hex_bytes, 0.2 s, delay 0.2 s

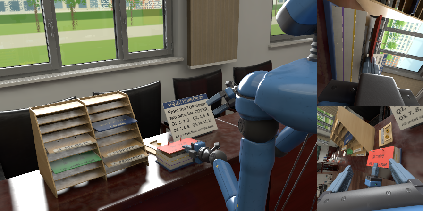R 250 478 1472, -86 51 0, 42 69 59, 94. L 111 655 1396, -56 12 82, -7 -99 11, 2. Base. Camera 1509, -1 30 95, 100 3 0

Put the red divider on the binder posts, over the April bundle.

800800800800800800000800800800800800800D9E800800800
